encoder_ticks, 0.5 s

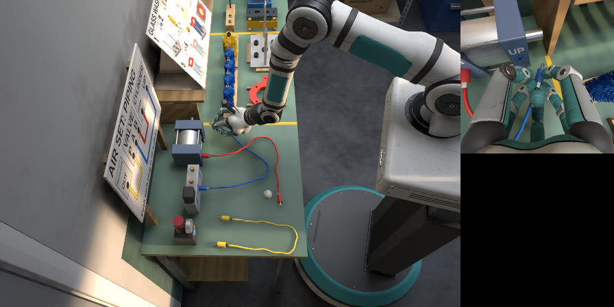R joints 9 69 104 -10 -44 145, 675 -63 52, 76 1 -65, -51 -60 -61, 24, tips 0 -24 147, 23 -8 147, 5 14 150, 13 -17 93, -6 -5 147. Torso joints 859. Base. Camera 355 636 1150, 20 -47 -86, -96 -29 -6
2148,2838,3235,1929,1550,3698,24,0,-24,147,23,-8,147,5,14,150,13,-17,93,-6,-5,147,859,0,0,2048

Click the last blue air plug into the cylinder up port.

2191,2829,3236,1706,1548,3732,9,0,-24,147,23,-8,147,-3,4,144,13,-17,94,2,3,142,859,0,0,2048
